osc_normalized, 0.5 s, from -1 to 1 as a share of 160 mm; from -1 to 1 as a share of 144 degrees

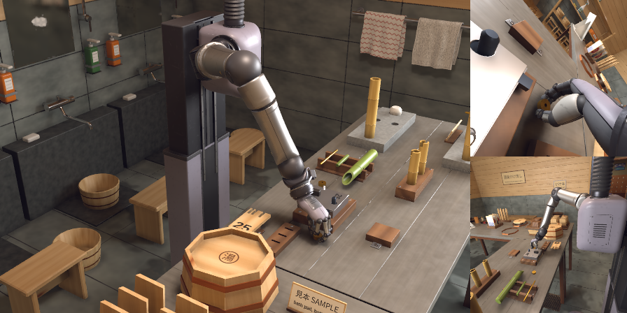R 507 -280 12, 1 0 -100, 96 -27 1, 17, tips 13 25 104, 20 54 105, 5 55 105, -8 34 50. Base. Camera 1026 -1450 874, -50 74 -44, 83 56 0

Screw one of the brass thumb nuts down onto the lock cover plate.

[-0.098, 0.121, 0.231, 0.001, 0.001, 0.070, 0.95, 0.000, 0.000, 0.000, 0.000, 0.000, 0.000, 0.000, 0.000, 0.000, 0.000, 0.003, -0.009, 0.000, 0.000, 0.000]
